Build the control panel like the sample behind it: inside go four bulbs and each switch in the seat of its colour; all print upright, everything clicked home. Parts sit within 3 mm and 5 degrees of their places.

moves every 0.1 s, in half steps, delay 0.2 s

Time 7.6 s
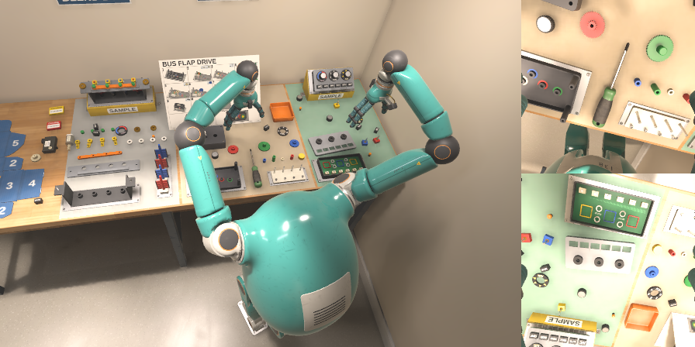C557 R614723462500600500410500456126t500425646i512574647m488574647e655698408 L505750475501600501590499544126t500575645i512426647m488426647e464706414

hold
R501494498 L500494500
R503482497e499480492 L501478498e497496503
R501464496502500501500e500458484 L503460497502500501500e497484503
R501450496e499444483 L500446497e503470500
R501444496503500500500e493440484 L500442497502500501500e508464496
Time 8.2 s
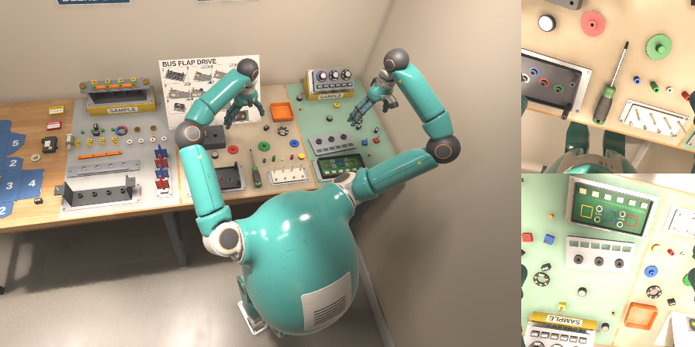C557 R615720461500600500410500456126t500425646i512574647m488574647e654697408 L505747475500600501590499544126t500575645i512426647m488426647e464706415

R501446498e493440484 L501444498e512462495
R501454498502500501500e497442485 L501452498502500501500e512462492
R500458497e502444486 L501458498e512460489
R500458497e502444486 L503458500e516460487
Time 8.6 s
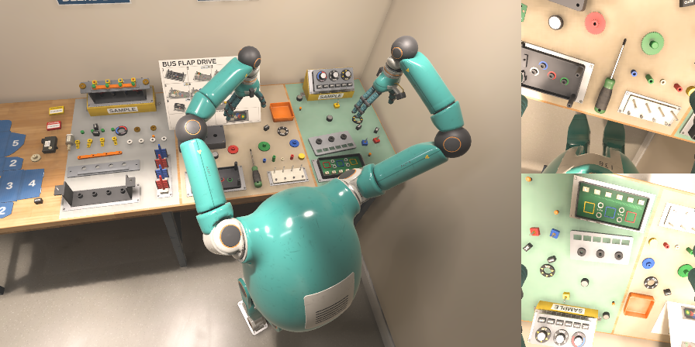C557 R615708461500600502410501456126t500425646i512574647m488574647e653684404 L505734474499600502590499544126t500575645i512426647m488426647e466698414

R500460500e499442486 L501460498e522462487
R500462500e496440486 L500462500e526466485
R497464503e492440488 L499468502e531470485
R496476507498500499500e488442492 L499484504498500499500e537480487
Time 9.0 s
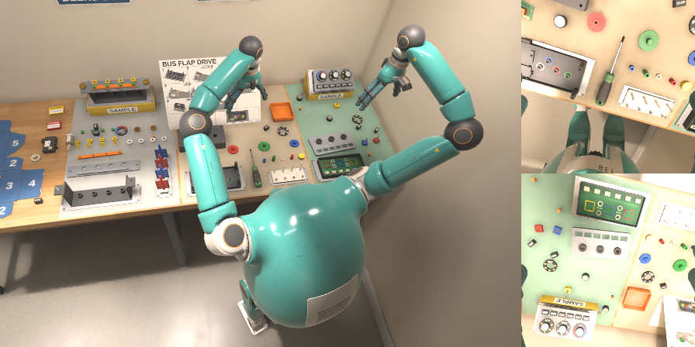C557 R615698460499600502410500456126t500425646i512574647m488574647e653671401 L506725474499600503590499544126t500575645i512426647m488426647e470689411

R494494513497500497500e486456501 L496504507497500497500e534498494
R495504512 L495514509497500497500
hold
R499500502
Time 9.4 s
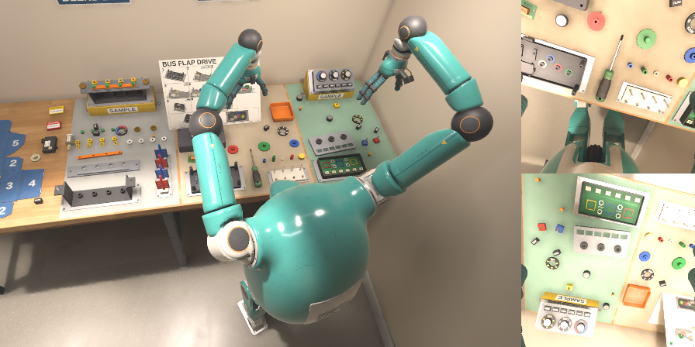C557 R615694461501600500410501456126t500425646i512574647m488574647e651659399 L505722475500600501590499544126t500575645i512426647m488426647e477685408

R500494497502500501500
Lt500499500i500501500m500501500
R491504495500492500500e508506506 L492496488502492501500t500491500i500509500m500509500
R477514493500480500500e516516519 L479498472502482501500t500488500i500512500m500512500
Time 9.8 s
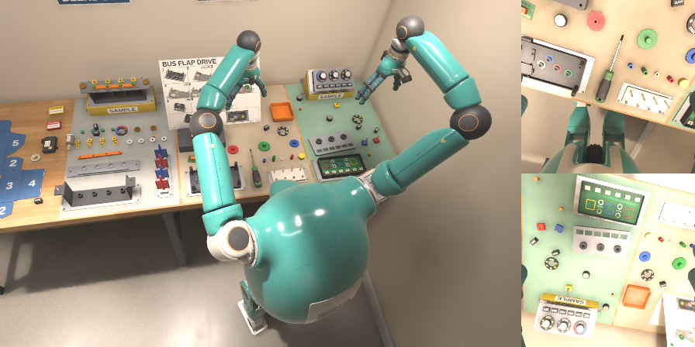C557 R614695462500600500410500456126t500425646i512574647m488574647e650659400 L505723475501600501590499544126t500575645i512426647m488426647e477686409

R465530492500468500500e528530535 L460500451499472502500t500489500i500511500m500511500
R461550490500460500500e535538545 L446502434499466502500t500492500i500511500m500511500
R462568492500454500500e532538540 L438500421500462500500t500493500i500511500m500511500
R465582492500448500500 L436504414500458500500t500494500i500511500m500511500
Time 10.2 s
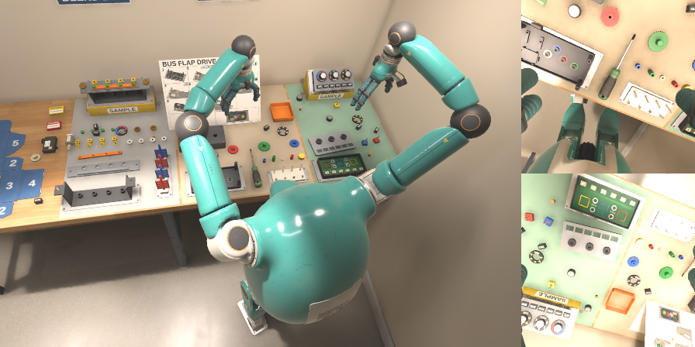C557 R609700461501600500420500441126t500425646i512574647m488574647e653662404 L499723468500600501582500558107t500563646i512439647m488439647e468685405

R464590493500444500500 L432514411499452502500t500494500i500511500m500511500
R464588493502444501500 L432512411499450502500t500494500i500511500m500511500
R467590493499444502500 L433514412496448502500t500493500i500511500m500511500
R467590493499444502500 L432518413496444502500t500492500i500511500m500511500e440496413
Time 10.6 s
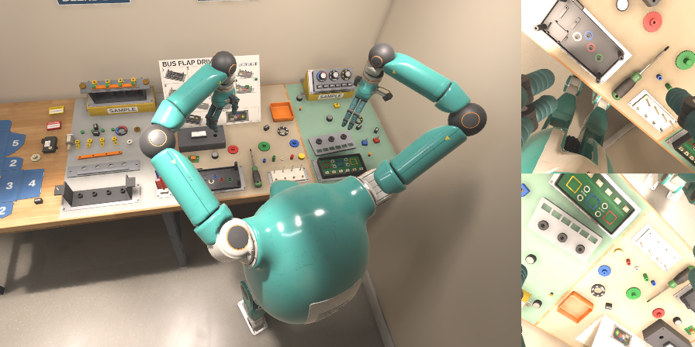C557 R601718459501600500449501414126t500425646i512574647m488574647e659670413 L485725449499600501558500581086t500555646i512452647m488452647e447684390

R467584493500448500500 L432520413496442502500t500491500i500512500m500512500
R467574493502452501500 L432520413499440502500t500491500i500512500m500512500
R471560494500458500500 L432526413497440500500t500491500i500512500m500512500
R474542496500466500500 L433524415497440500500t500490500i500513500m500513500
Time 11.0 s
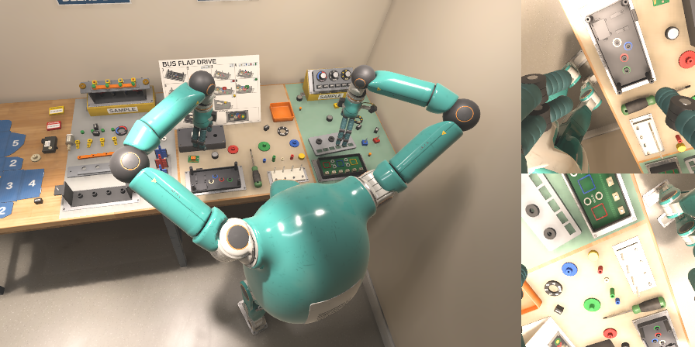C557 R593737457501600500487500401126t500425646i512574647m488574647e658672419 L470729430498600499520502598063t500545646i512466647m488466647e434684371

R481524497500478503500 L433526415496438502500t500489500i500506500m500506500
L433526415496438502500t500488499i500506499m500506499
R501500498500498500500 L433526415497438500500t500487499
L433526415497440500500t500494499i500506499m500506499
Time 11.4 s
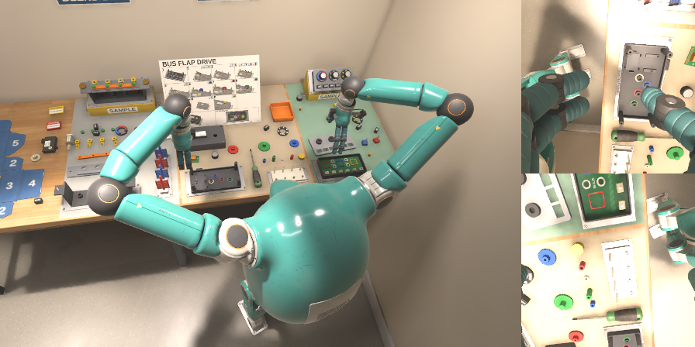C557 R589745456500600500509500400126t500425646i512574647m488574647e654671423 L455735412499600496474503596039t500533646i512477647m488477647e425687350

R500500500 L430528415497442500500t500481493i500517494m500517494
L432528416497442500500t500497500i500501500m500501500
L433526415497444500500t500484494i500510496m500510496
L433526415497446500500t500504503i500492503m500492503
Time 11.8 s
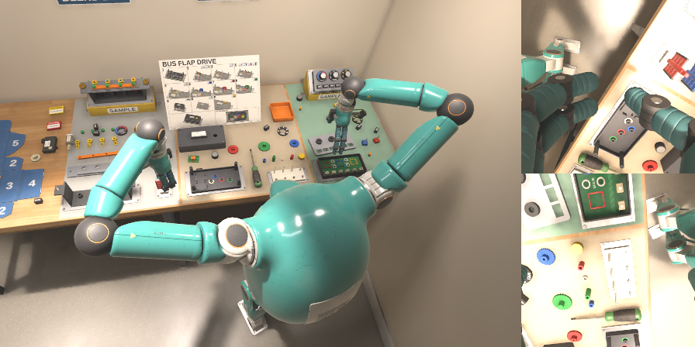C557 R589745456500600500509500400126t500425646i512574647m488574647e654671423 L440741393501600495434505575012t500517643i512488644m488488644e423692327

L433526415497450500500
L432526416497454500500t500508504e530520421
L435524419497458500500i500496501m500496501e531520429
L440520426497460500500e529516441
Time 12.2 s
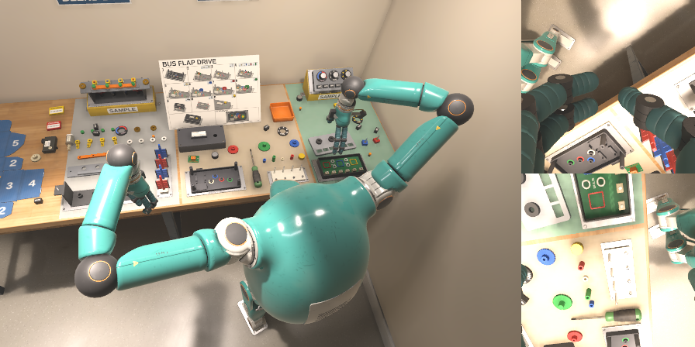C557 R589745456500600500509500400126t500425646i512574647m488574647e654671423 L426747374504600494410506544018t500518645i512483646m488483646e427696306

L449514436500464500500e526510454
L460514451500470500500
L478508471499480502500
L491502489
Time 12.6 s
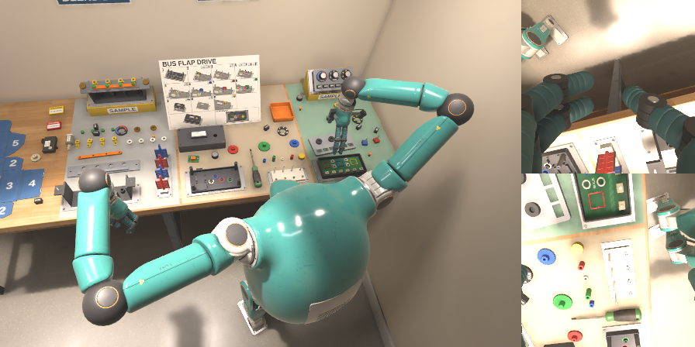C557 R589745456500600500509500400126t500425646i512574647m488574647e654671423 L414751359506600495402507516023t500520646i512481646m488481646e434700293

hold
hold
hold
B500500497
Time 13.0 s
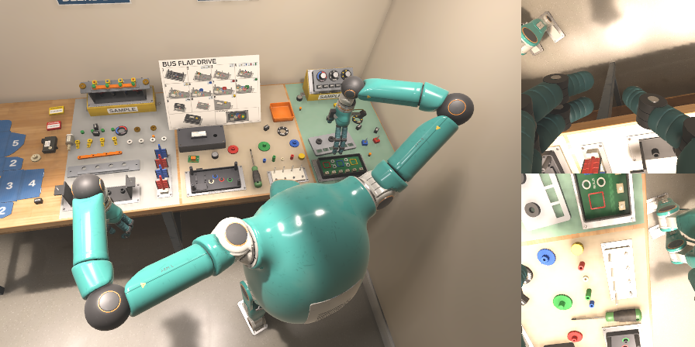C557 R589745456500600500509500400126t500425646i512574647m488574647e654671423 L412752357506600495401507510023t500520646i512481647m488481647e435700290

B500500491
B500499482
B500499472
B500499463
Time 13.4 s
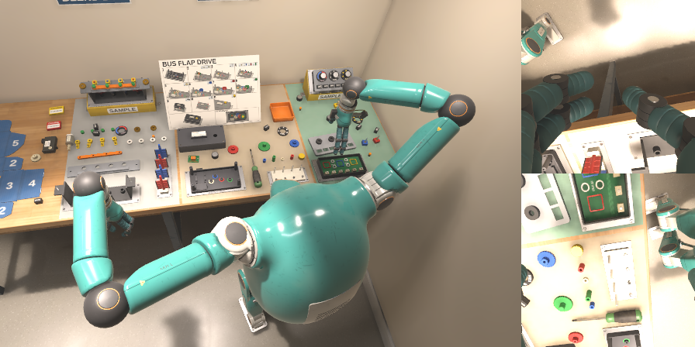C557 R591745455500600500507500400126t500425646i512574647m488574647e654671421 L412752359506600495401507512023t500520646i512481647m488481647e435700292

B501499455
B501499447
B501498441
B500498434
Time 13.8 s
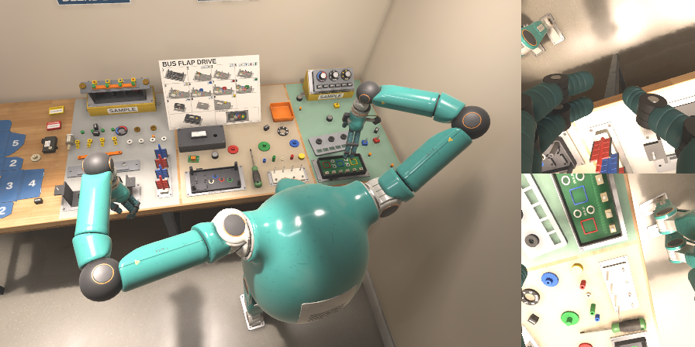C557 R602745451500600500495500400126t500425646i512574647m488574647e661671411 L413752376505600494403507524023t500520646i512481647m488481647e429700305

B500498429
L501500498 B500498425
B501498422
B501498420
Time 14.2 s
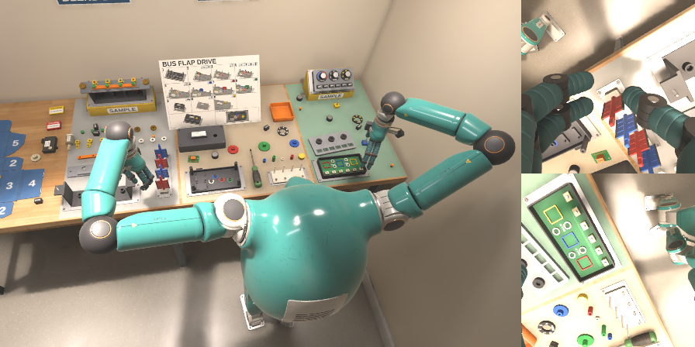C557 R621745439500600500475500403126t500425646i512574647m488574647e670671389 L421752405504600493410507543023t500520646i512481647m488481647e421700331

B501498418
B501497419
B501497420
B500498422
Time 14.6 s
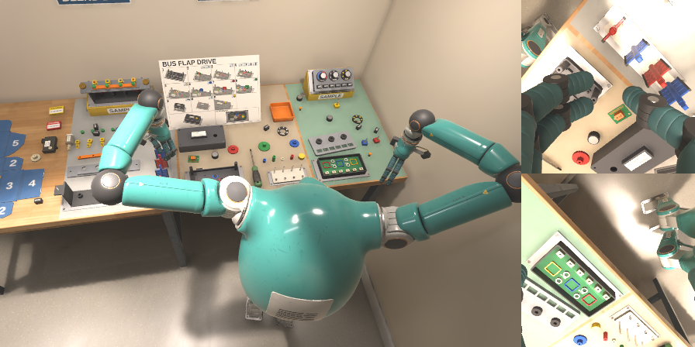C557 R639745421500600500453500412126t500425646i512574647m488574647e675671361 L437752436502600492423507564023t500520646i512481647m488481647e419700364

B500498426
B500498429
B501498434
B501499441
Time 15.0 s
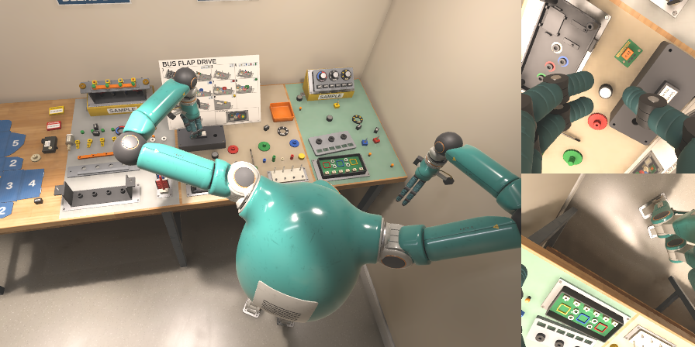C557 R652745400500600500434500425126t500425646i512574647m488574647e673671333 L459752462501600492440507580023t500520646i512481647m488481647e425700396

B501499448
B500499455
B500499464
B500499473
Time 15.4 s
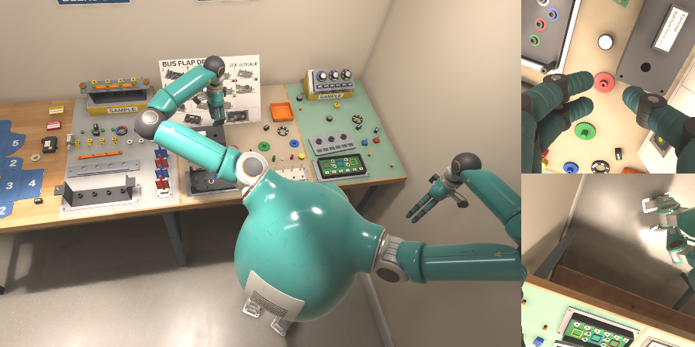C557 R659745383500600500422500438126t500425646i512574647m488574647e667671312 L479752477499600492455507589023t500520646i512481647m488481647e435700419

B500499481
B500500490
hold
hold
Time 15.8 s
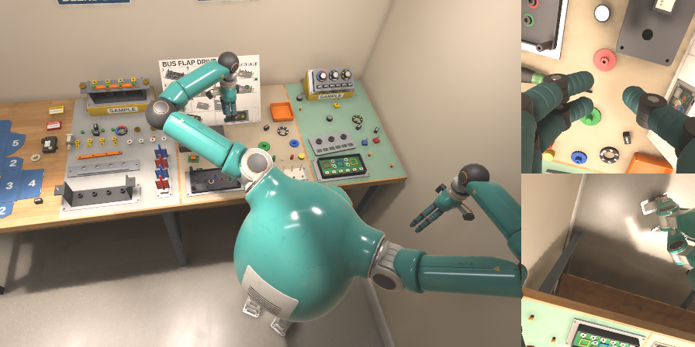C557 R661745375500600500417500444126t500425646i512574647m488574647e663671302 L488752482498600492461507592023t500520646i512481647m488481647e441700429

hold
hold
L497500500500498500500
L478502505500486500500
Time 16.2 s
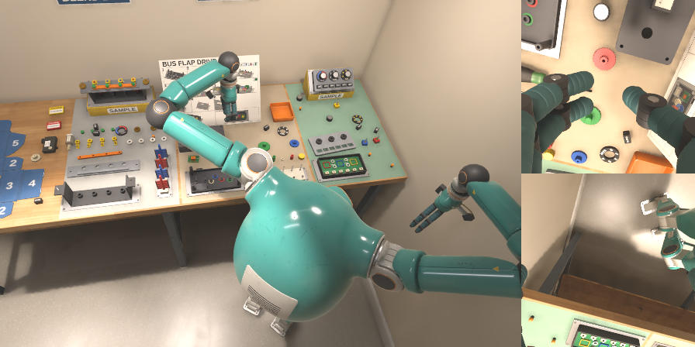C557 R660745375500600500417500444126t500425646i512574647m488574647e662671302 L488752483499600492461507592023t500520646i512481647m488481647e441700430

L454504508500474500500
L429510513500464500500
L411518516500456500500
L399528520500448500500e486508467
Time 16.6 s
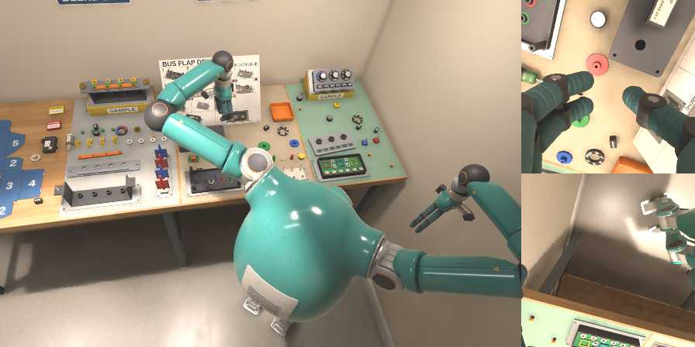C557 R661745375500600500417500444126t500425646i512574647m488574647e662671302 L481753484500600492450507586023t500520646i512481647m488481647e440700428

L397536520500444500500e489508473
L397542520502442501500e493504481
L398546518502442501500e496502489
L399548517502444501500e498502496
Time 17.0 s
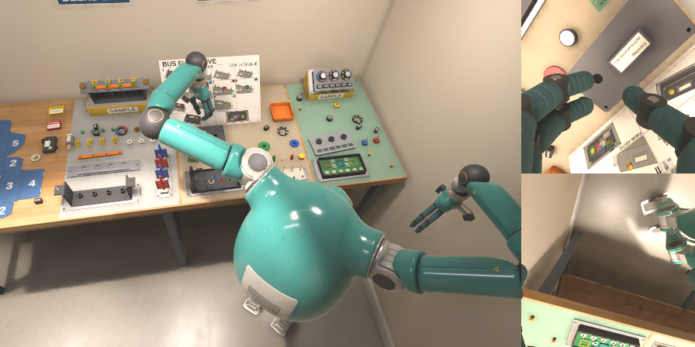C557 R661745375500600500417500444126t500425646i512574647m488574647e662670302 L460759488504600492420508560023t500520646i512481647m488481647e438701421

L399552517502444501500e502504507
L409548517502448501500e504504517
L416542515502452501500e505504522
L432532513502460501500e505504522
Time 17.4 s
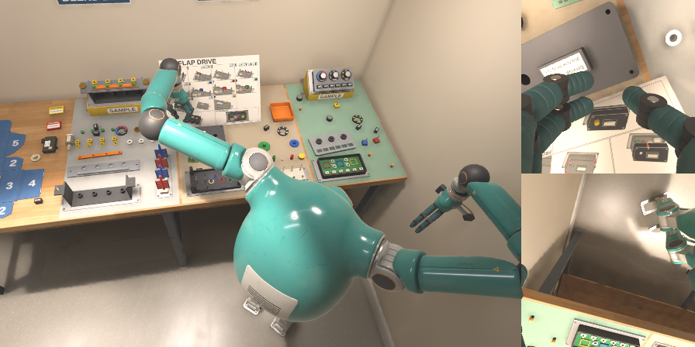C557 R661745375500600500417500444126t500425646i512574647m488574647e662671302 L438770492506600495403507522023t500520646i512481647m488481647e437702420

L451522508502468501500
L475512505500482503500
hold
L502500501500500500500
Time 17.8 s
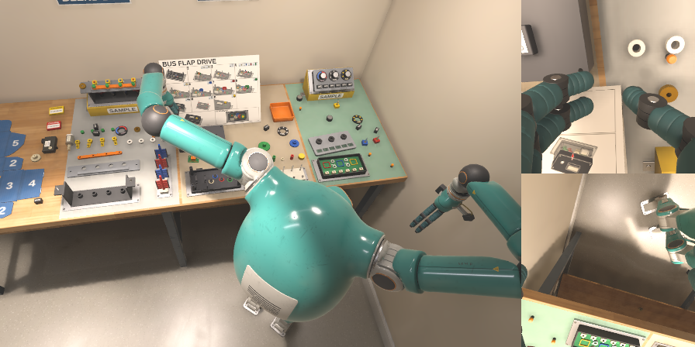C557 R660745375500600500417500444126t500425646i512574647m488574647e662671302 L425777494507600497400507494023t500520646i512481647m488481647e439703425

hold
L500500500
L497500500
L483506499
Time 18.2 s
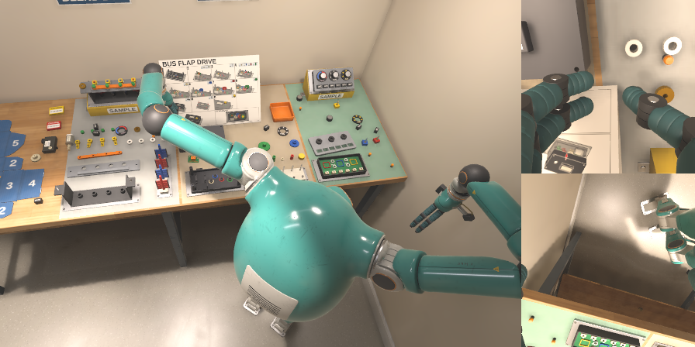C557 R661745375500600500417500444126t500425646i512574647m488574647e662671302 L424777494507600497400507493023t500520646i512481647m488481647e439703426

L469516497
L460534495
L454548495
L454552495
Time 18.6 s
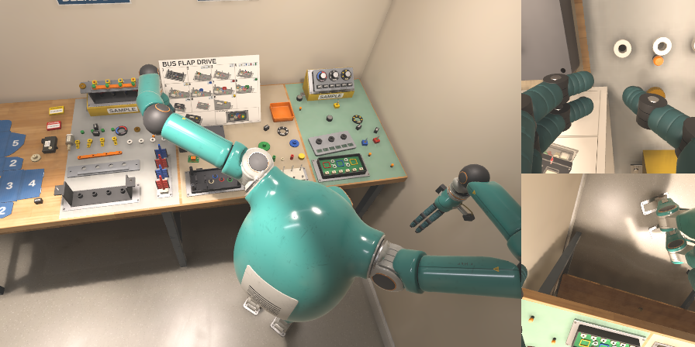C557 R661745375500600500417500444126t500425646i512574647m488574647e662671302 L420779494507600497400507493023t500520646i512481647m488481647e439703427

L457548495e521502547
L461532496e532490556
L464518496e533492557
L476512498
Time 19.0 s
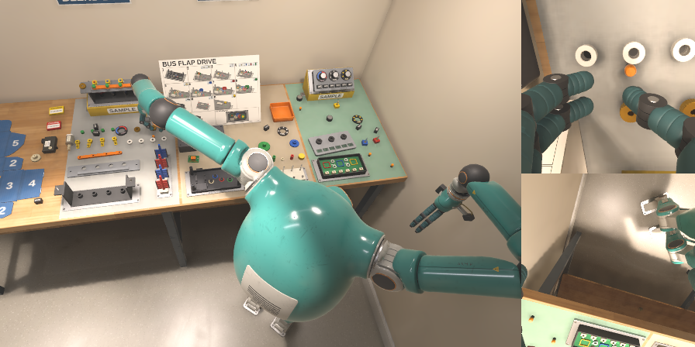C557 R660745375500600500417500444126t500425646i512574647m488574647e662671302 L410790493507600497400507494023t500520646i512481647m488481647e443704434

hold
hold
hold
L502504501
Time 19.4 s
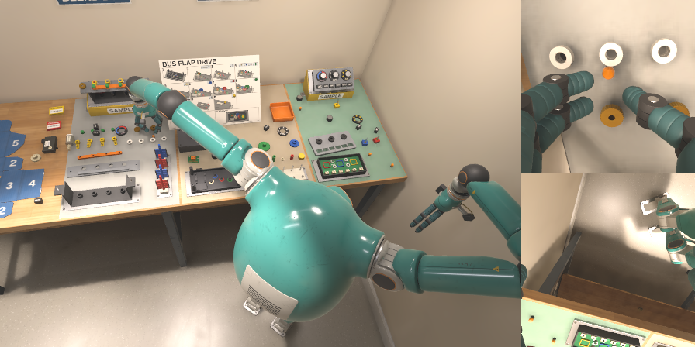C557 R661745375500600500417500444126t500425646i512574647m488574647e662671302 L406792492507600497400507494023t500520646i512481647m488481647e447703443

L503518500
L504534498
L503540497
L500534497
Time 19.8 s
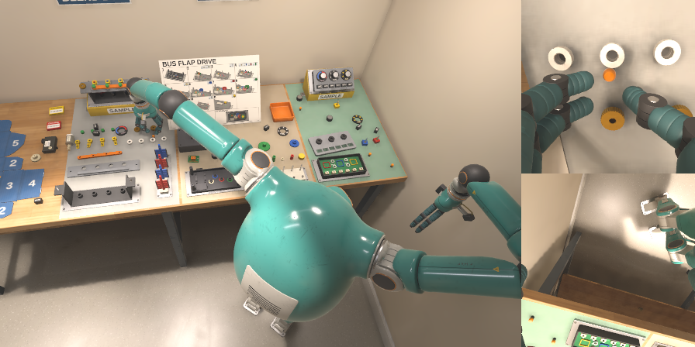C557 R661745375500600500417500444126t500425646i512574647m488574647e662671302 L407794492507600497400507494023t500520646i512481647m488481647e448704444

L498520499
hold
hold
Lt500496500i500504500m500504500
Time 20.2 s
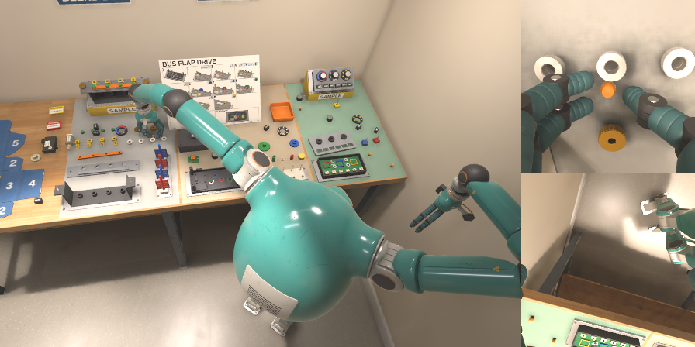C557 R661745375500600500417500444126t500425646i512574647m488574647e662671302 L407800492507600497400507494023t500520646i512481647m488481647e450707448

Lt500495500i500505500m500505500
Lt500495500i500505500m500505500
Lt500495500i500505500m500505500
Lt500495500i500505500m500505500
Lt500495500i500505500m500505500
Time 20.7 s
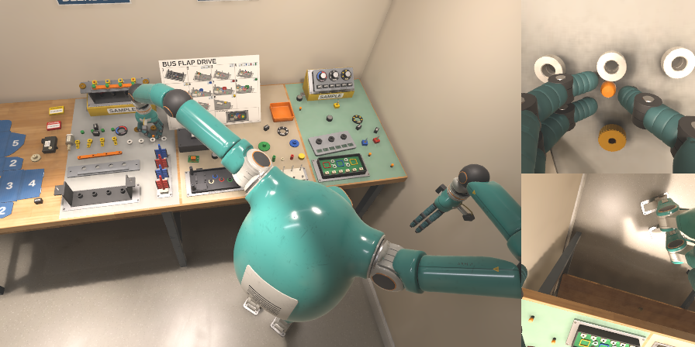C557 R661745375500600500417500444126t500425646i512574647m488574647e662671302 L407800492507600497400507494014t500516646i512485647m488485647e450707448

Lt500495500i500501500m500505500
Lt500500499m500505500
Lt500501499m500505500
Lt500497499i500504499m500501500
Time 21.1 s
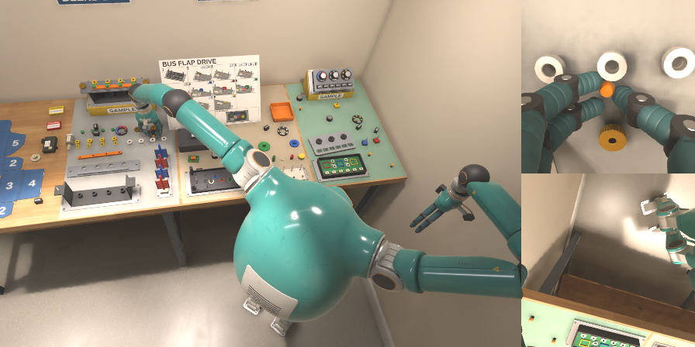C557 R661745375500600500417500444126t500425646i512574647m488574647e662671302 L407800492507600497400507494006t500511646i512488647m488490647e450707448

Lt500492498i500506498m500502498
Lt500490497i500507497m500503497
Lt500492497i500508497m500503498
hold
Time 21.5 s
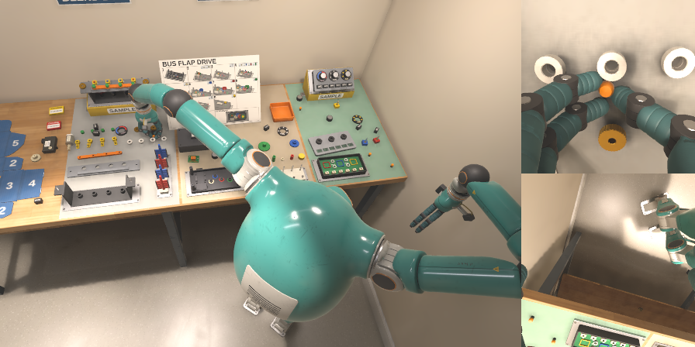C557 R661745375500600500417500444126t500425646i512574647m488574647e662671302 L407800492507600497400507494003t500510645i512487647m488494646e450707448

Li500510497
hold
hold
L500488500i500510496m500501500
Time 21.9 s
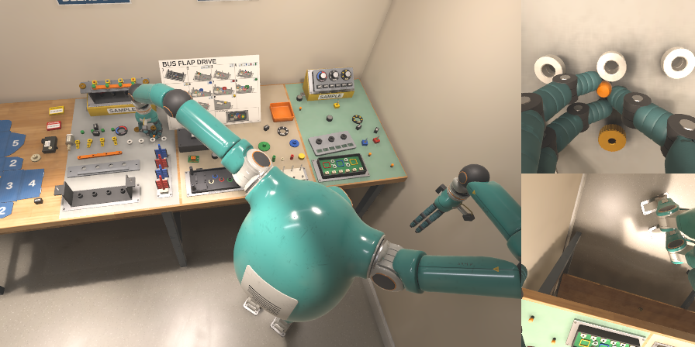C557 R661745375500600500417500444126t500425646i512574647m488574647e662671302 L407800492507600497400507494000t500508645i512487647m488496644e450707448

L502472501
L506456500501510498500
L517448499501520498500i500510496e479466456
L542448494498528499500e478458445
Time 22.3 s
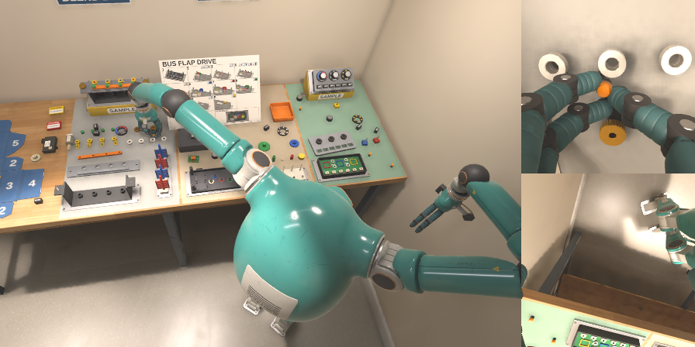C557 R661745375500600500417500444126t500425646i512574647m488574647e662671302 L407797492507600497400507494000t500508645i512487647m488497645e449705446

L570444491497536500500e479450435
L592450494501538498500
L601466489500536500500
L606474490500536500500
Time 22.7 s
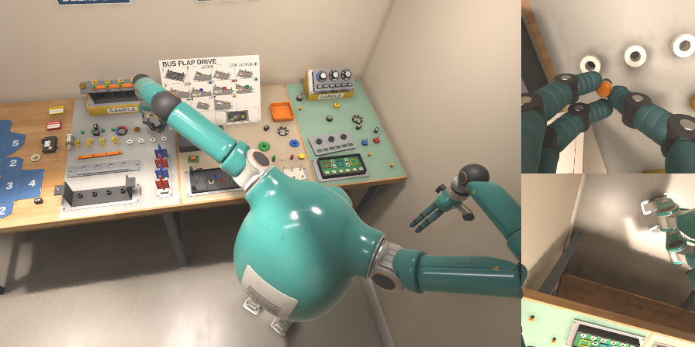C557 R660745375500600500417500444126t500425646i512574647m488574647e662670302 L415786491507600495401507513000t500508645i512487647m488497645e444697434

L607480488498536499500
L605484487498534496500
L607486485500534497500e498494487
L608490487498536499500e498500496
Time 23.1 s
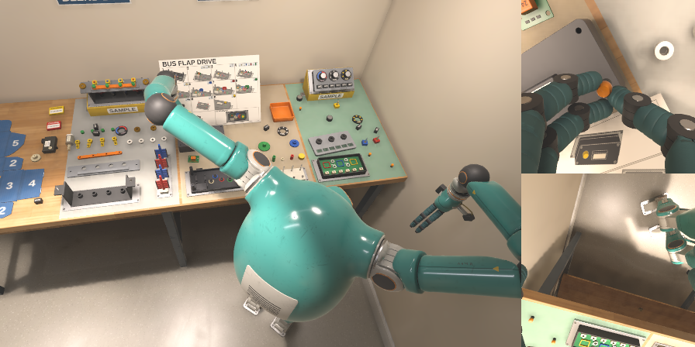C557 R661745375500600500417500444126t500425646i512574647m488574647e662670302 L438780488504600494408506539000t500508645i512487647m488497645e443690425

L607490488498536499500
L605492487498534499500
L607494485498534499500
L608496487498536499500
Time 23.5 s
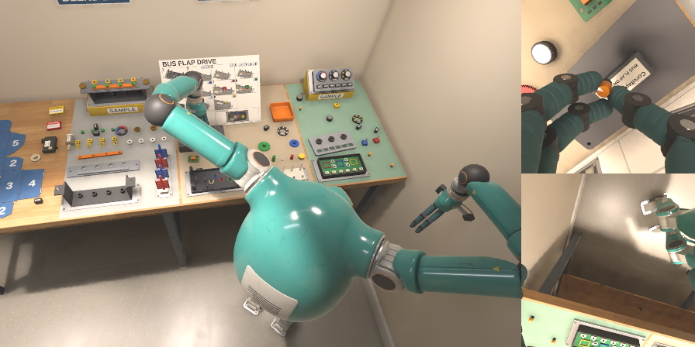C557 R661745375500600500417500444126t500425646i512574647m488574647e662670302 L461777486503600492422507562000t500508645i512487647m488497645e443689424

L605496487498536499500
L608496487498536499500
L608496487498534499500
L607498488498534499500
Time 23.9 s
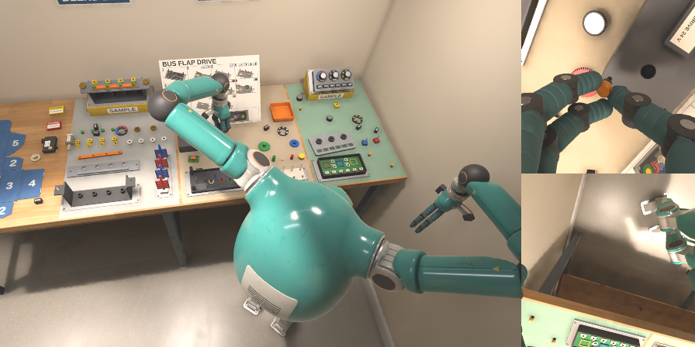C557 R661745375500600500417500444126t500425646i512574647m488574647e662670302 L484776483501600491441507580000t500508645i512487647m488497645e445690430

L607500488498534499500
L608500487498536499500
L607500485498536499500i500511495
L605502487500534500500e559534576
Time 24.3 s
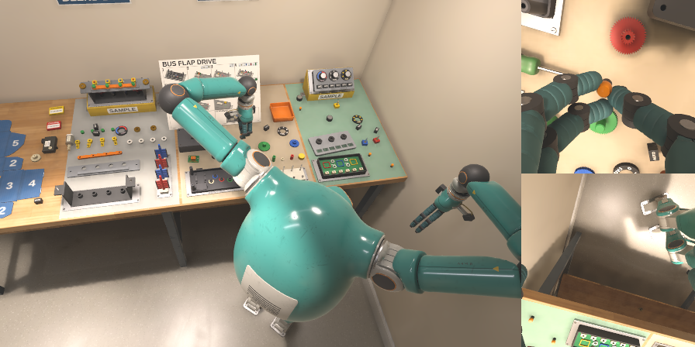C557 R661745375500600500417500444126t500425646i512574647m488574647e662670302 L508776480498600490464508593000t500508645i512487647m488497645e450696444

L607504488500534500500
L608504487498536499500
L608504487498536499500
L607506485501536498500
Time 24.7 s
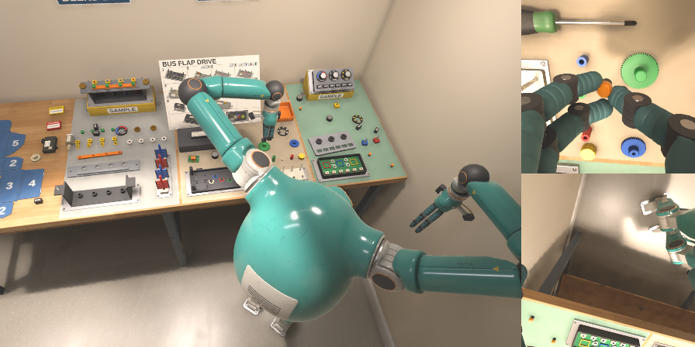C557 R660745375500600500417500444126t500425646i512574647m488574647e662670302 L531776477496599491489509599000t500509645i512487647m488497645e463704460

L605508487501534498500
L605510487500534500500e606522542
L607512488500534500500
L605514487500536500500
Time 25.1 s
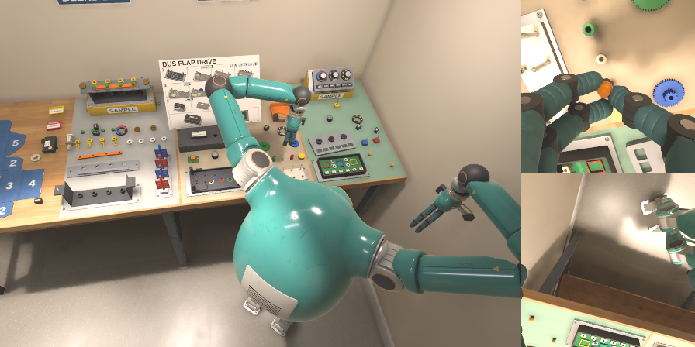C557 R661745375500600500417500444126t500425646i512574647m488574647e662670302 L554777474494599492516509598000t500509645i512487647m488497645e484712473

L605516487500536500500e611516515
L605520487500534500500e611510505
L603524487500534500500
L594528488500536500500
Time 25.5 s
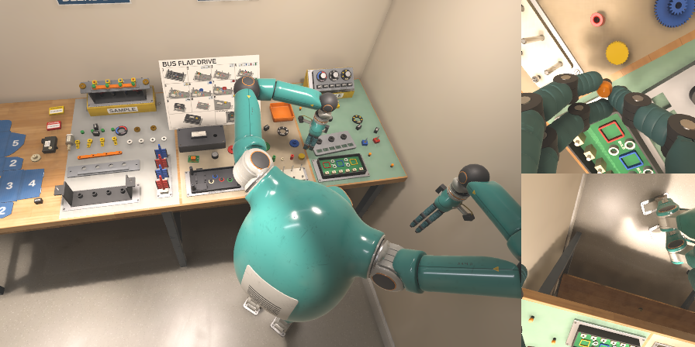C557 R661745375500600500417500444126t500425646i512574647m488574647e662671302 L577780471491599493542510590000t500509645i512487647m488497645e508716479

L583532489500536500500
L563530490500534497500
L545528493500534497500
L523516498501522498500
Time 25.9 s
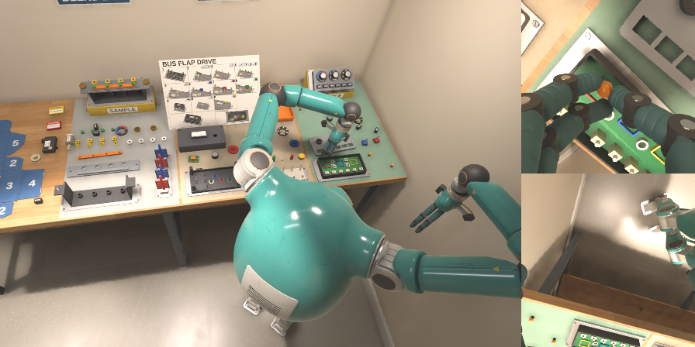C557 R661745375500600500417500444126t500425646i512574647m488574647e662670302 L598786469488599496564511576000t500509645i512487647m488497645e531720477

L508506499
hold
hold
L503512497
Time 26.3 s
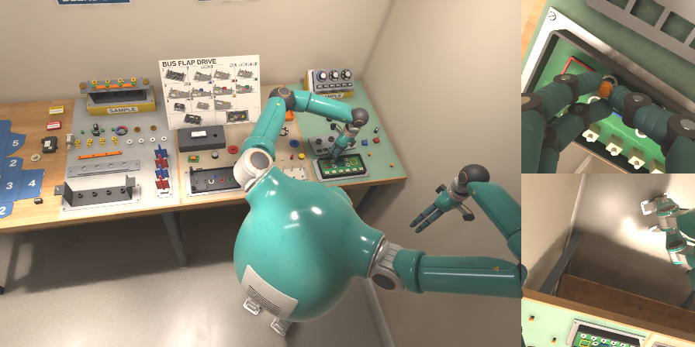C557 R661745375500600500417500444126t500425646i512574647m488574647e662670302 L604790468489599498576510565000t500509645i512487647m488497645e537723476

L505522494500498500500
L505522494
L503516497
L503512497
